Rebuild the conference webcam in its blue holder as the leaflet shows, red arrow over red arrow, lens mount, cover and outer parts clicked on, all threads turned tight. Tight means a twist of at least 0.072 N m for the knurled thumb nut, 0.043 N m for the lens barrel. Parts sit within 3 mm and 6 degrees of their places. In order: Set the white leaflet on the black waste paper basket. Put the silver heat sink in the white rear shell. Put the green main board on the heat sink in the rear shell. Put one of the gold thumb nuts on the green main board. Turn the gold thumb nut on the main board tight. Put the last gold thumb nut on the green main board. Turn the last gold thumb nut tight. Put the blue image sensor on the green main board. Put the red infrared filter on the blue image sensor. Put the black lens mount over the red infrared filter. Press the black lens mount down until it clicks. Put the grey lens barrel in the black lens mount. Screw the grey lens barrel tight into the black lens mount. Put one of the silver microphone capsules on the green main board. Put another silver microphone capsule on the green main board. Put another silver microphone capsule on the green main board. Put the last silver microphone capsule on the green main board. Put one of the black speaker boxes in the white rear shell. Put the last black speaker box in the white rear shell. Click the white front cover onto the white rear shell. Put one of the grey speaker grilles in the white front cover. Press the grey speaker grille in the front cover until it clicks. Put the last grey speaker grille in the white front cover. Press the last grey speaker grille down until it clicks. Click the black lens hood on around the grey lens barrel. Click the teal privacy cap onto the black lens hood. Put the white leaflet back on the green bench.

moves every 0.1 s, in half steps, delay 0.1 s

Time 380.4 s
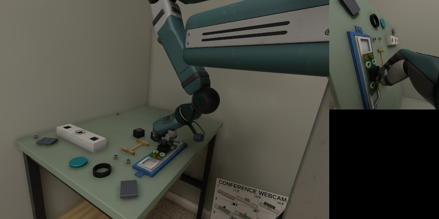C515 R504567387507586551401500513009t515529625i516563625m506543574e493446393

R498496514440576523500
R503496513437592533500t501508499i500495499m500500497
R505498512444596541500m500500497
R508500508454598548500t502507499m500500497
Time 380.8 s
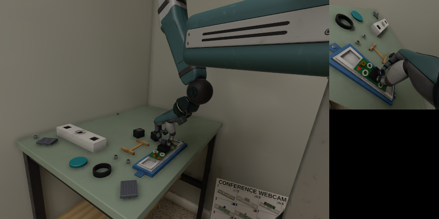C515 R504567388501600503430498571008t513529625i515562625m506543571e500436398

R511502505462596558500m500500497
R514504504470592567500m500500497
R514504502481574563500m500501498
R513504499491552551500
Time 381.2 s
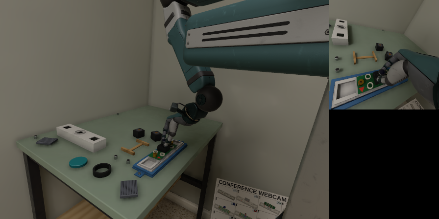C515 R505567388455589495487499599008t514530625i515562625m506544567e504450403

R508504500496528532500
R504502501
R502500501501502502500
hold
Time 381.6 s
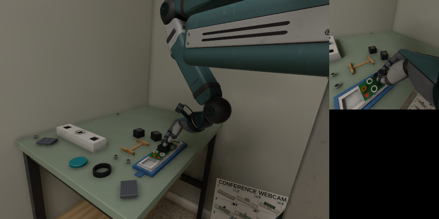C515 R505568388443582500499500600009t514529625i515562625m506544567e505457404

hold
R493498502503476472500t502505499i501497499
R486496505509446444500t501502500i500499500
R484494504518426432500t500499500i500501500
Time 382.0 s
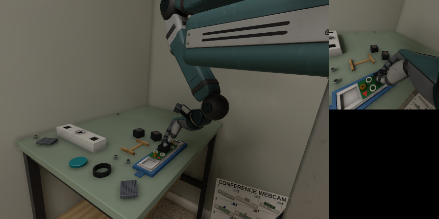C515 R505568389455589495487499599009t515529625i515562625m506544567e504454404

R485496500526412434500t499497500i500504500
R486496496534406441500t499496500i500506500
R490498491544402450500
R493500488554404459500t499498499
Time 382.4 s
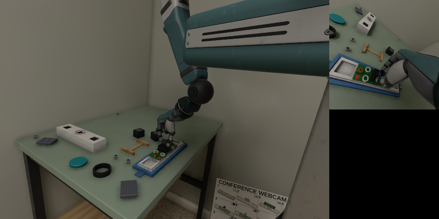C515 R504567389505599509423498563016t514525625i516567625m506544567e500436397

R496504484559410466500t501507499i500495500m500499508
R500504485556428478500i500495500
R501504490544452489500i500495500
R499500502502498501500t500503499i500498499m500501501
